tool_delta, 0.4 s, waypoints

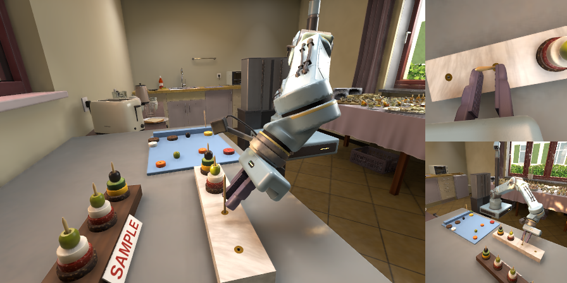R 24 202 304, -64 76 -9, -15 0 99, 18. Camera 269, -1 32 95, 100 4 0

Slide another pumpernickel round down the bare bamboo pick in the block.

R513510422497500504535
